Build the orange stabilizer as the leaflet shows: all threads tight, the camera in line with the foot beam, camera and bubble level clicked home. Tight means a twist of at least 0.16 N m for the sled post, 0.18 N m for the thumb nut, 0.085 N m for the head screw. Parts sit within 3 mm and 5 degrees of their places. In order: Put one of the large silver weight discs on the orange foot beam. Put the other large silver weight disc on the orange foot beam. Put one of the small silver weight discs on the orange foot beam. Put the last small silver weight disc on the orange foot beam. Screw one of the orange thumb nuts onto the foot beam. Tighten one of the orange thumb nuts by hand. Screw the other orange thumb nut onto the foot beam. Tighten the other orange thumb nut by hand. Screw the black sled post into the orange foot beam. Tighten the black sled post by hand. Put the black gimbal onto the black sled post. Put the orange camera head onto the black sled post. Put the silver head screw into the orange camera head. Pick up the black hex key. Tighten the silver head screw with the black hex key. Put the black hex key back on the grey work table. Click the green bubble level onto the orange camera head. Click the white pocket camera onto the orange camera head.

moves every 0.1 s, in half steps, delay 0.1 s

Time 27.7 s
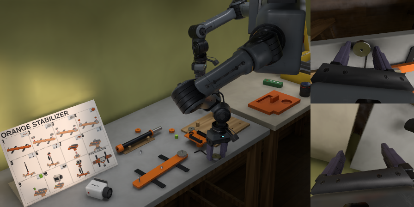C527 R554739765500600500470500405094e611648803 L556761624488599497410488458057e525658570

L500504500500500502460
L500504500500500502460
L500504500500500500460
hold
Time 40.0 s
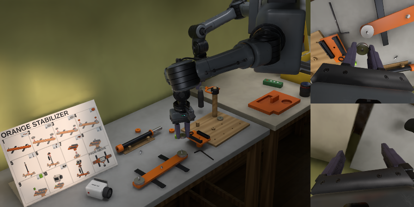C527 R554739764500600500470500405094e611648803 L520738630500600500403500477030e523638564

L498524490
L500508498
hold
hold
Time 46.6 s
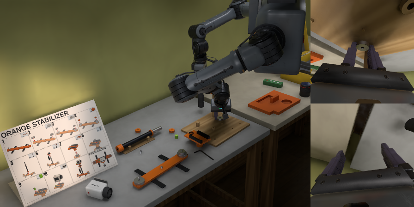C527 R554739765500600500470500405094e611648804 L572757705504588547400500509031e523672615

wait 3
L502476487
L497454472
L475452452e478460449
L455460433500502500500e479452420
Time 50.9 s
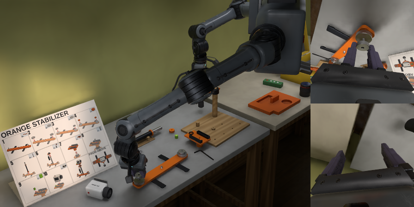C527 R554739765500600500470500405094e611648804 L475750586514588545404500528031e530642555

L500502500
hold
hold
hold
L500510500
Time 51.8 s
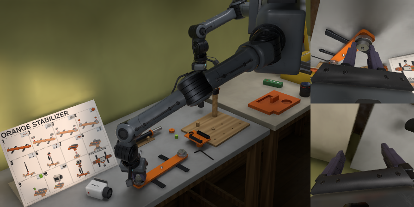C527 R554739765500600500470500405094e611648804 L475753586514588545404500528031e529645556

hold
hold
L500502500500500500510
hold
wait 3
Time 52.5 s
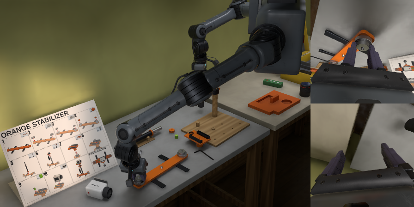C527 R554739765500600500470500405094e611648803 L475753586513588545404500528041e529645556

hold
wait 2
L495468487
L491440483498500500500
L490442522493500503500
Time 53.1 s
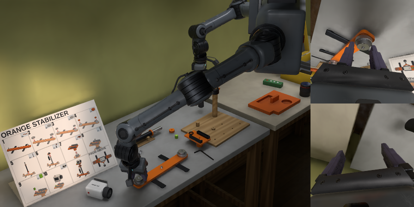C527 R554739765500600500470500405094e611648804 L475748585513588545404500528041e530641554

L494460574489502504500
L495476603488502502500
L494486607486502503500e474486535
L493492605487502505500e467488543
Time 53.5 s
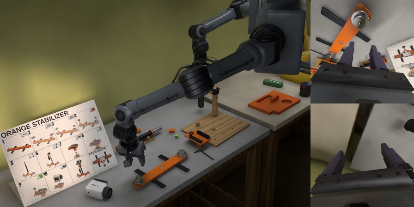C527 R554739765500600500470500405094e611648804 L473741601511592537404500529041e527637557

L495498607487502505500
L496500609489502504500
L494500609489502504500
L493502605487502505500
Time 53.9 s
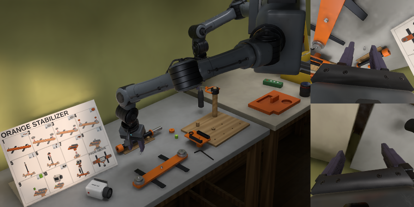C527 R554739765500600500470500405094e611648803 L472740625508596528405499530041e520636571

L493502605487502505500
L495500607487502505500e469498597
L496500609487502505500e477496606
L494502607487500505500
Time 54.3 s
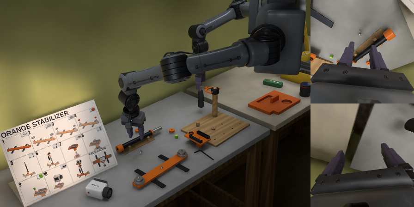C527 R554739765500600500470500405094e611648803 L471740652505599516405499532041e513637593

L495506605487500505500
L495510605487502505500
L494518601487502505500
L495526591488502502500
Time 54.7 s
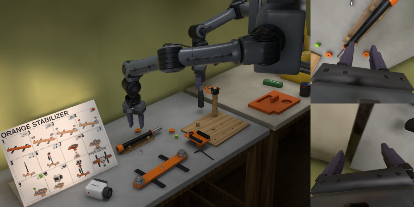C527 R554739765500600500470500405094e611648803 L470742672502600507406500533041e514641621

L496532578488502502500e546536638
L497526562491502504500e552534614
L498510533e531520559
Le510504510
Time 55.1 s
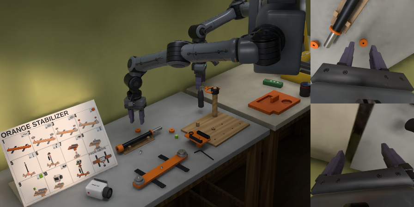C527 R554739765500600500470500405094e611648804 L470748688501600500406501534041e523648645

hold
hold
L500530500
L498558498
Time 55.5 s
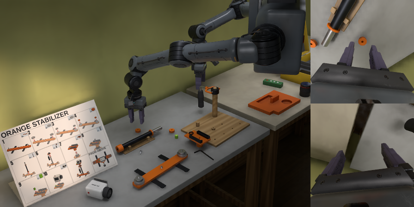C527 R554739765500600500470500405094e611648803 L469748688500600500406500534041e525650646

L502558500
L500540502
L496526499
L496520499
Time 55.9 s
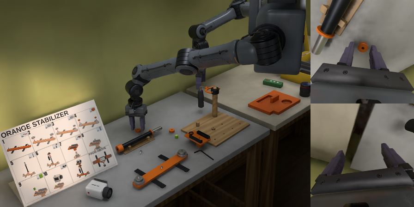C527 R554739765500600500470500405094e611648804 L470759688501600500406501534041e531661651

hold
L500504502
hold
L500500500500500500460
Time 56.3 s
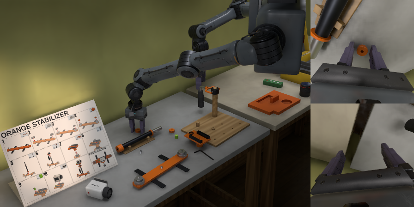C527 R554739765500600500470500405094e611648803 L469761688500600500406500534041e532662651

hold
hold
hold
hold
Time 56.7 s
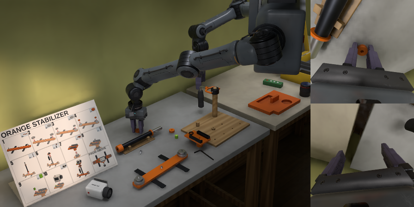C527 R554739765500600500470500405094e611648803 L469761688500600500406500534026e532662651

hold
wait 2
L500472498e477464486
L503446493e453432464
L512446479
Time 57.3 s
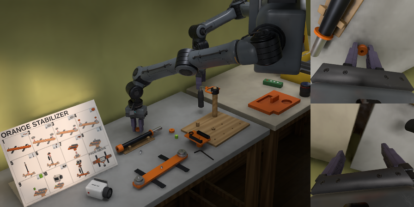C527 R554739765500600500470500405094e611648804 L470756687500600500406500534025e527654648

L531460468500504498500
L536464463e457462402
L542466453500504500500
L553468437500506500500
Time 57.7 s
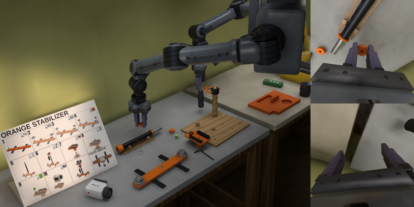C527 R554739765500600500470500405094e611648804 L477747679499600500407500537025e515644625

L565468425502508498500
L572470417502508498500
L578474414500508498500
L579480412500508498500
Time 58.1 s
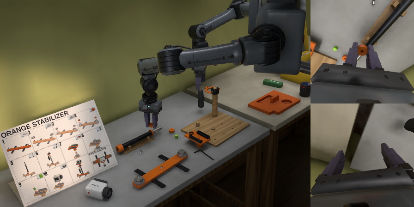C527 R554739765500600500470500405094e611648803 L494739658499600501410499543025e513638598

L579486410500510498500
L579494410498508498500
L579500410498508498500
L579502412500508498500
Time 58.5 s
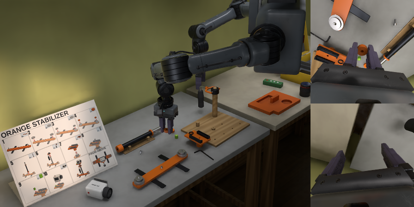C527 R554739765500600500470500405094e611648803 L509738640499600500412499548025e518636575

L569510422500508498500
L545530447
L524536475500502498500e509510484
L509520492e502506500
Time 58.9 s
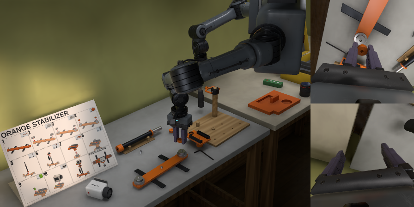C527 R554739765500600500470500405094e611648803 L520743628500600500414500552025e523638564

Le500500500
hold
L500500500
L500510500
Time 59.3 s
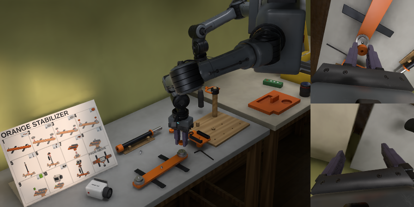C527 R554739765500600500470500405094e611648803 L520744628500600500414500552025e523638564

L500532500
L500542500
L500528500
L498510500
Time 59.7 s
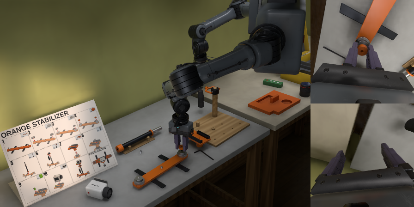C527 R554739765500600500470500405094e611648803 L520750628500600500414500552025e523642565

L498504500
L500506500
hold
hold
L500504498500544500500
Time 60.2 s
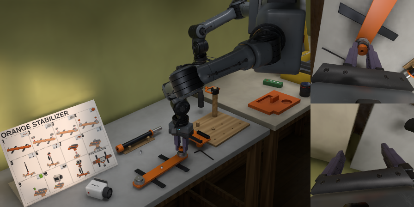C527 R554739765500600500470500405094e611648803 L520751628500600500414500552025e523642565

L500504498500586500500
L500504498500598500500e492484512
L500504498500600500500
L500504498500602500500
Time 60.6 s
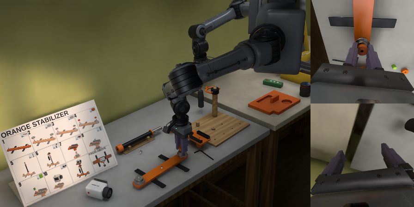C527 R554739765500600500470500405094e611648804 L520751628500600500459500591025e522639567

L500504498500602500500
L500504498500600500500e500504502
L500504498500600500500
L500504498500602500500
